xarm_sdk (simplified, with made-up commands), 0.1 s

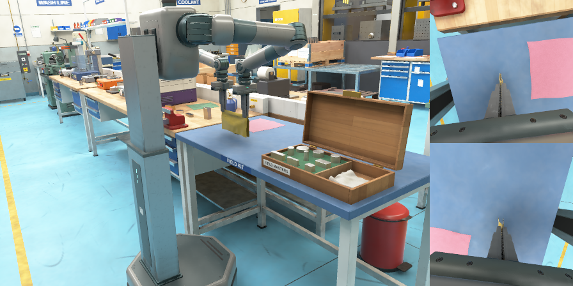R 439 -8 139, 0 0 -100, -100 -4 0, 2. L 437 208 139, 0 0 -100, 100 3 0, 3. Base. Camera -630 -1523 566, 48 83 -30, 86 -51 -5
right.set_servo_cartesian([439.1, -7.6, 138.8, 179.9, 0.1, -87.7])
right.set_gripper_position(17)
left.set_servo_cartesian([436.6, 208.0, 139.1, -179.9, 0.0, 91.9])
left.set_gripper_position(18)
base.move(0.0, 0.0, 0.0)

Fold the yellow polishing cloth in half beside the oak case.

right.set_servo_cartesian([461.5, -46.3, 138.0, 179.9, 0.0, -87.9])
right.set_gripper_position(0)
left.set_servo_cartesian([458.8, 169.5, 138.0, -180.0, 0.1, 91.9])
left.set_gripper_position(32)
